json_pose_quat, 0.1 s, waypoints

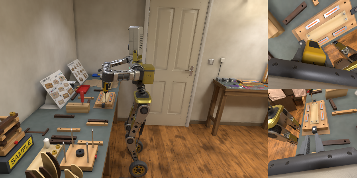R 339 -325 158, -7 83 -55, 100 9 0, 17. L 342 74 202, 10 -11 -99, -75 -66 0, 42. Base. Camera 228 1566 742, -10 -93 -35, -99 9 5
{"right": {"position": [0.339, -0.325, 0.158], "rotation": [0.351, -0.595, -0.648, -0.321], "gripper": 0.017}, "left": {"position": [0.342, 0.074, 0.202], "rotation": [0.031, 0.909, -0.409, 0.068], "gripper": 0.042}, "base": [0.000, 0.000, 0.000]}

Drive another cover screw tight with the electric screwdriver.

{"right": {"rotation": [0.354, -0.594, -0.645, -0.325]}, "left": {"position": [0.341, 0.074, 0.226], "rotation": [0.032, 0.906, -0.417, 0.067], "gripper": 0.031}, "base": [0.000, 0.000, -0.001]}
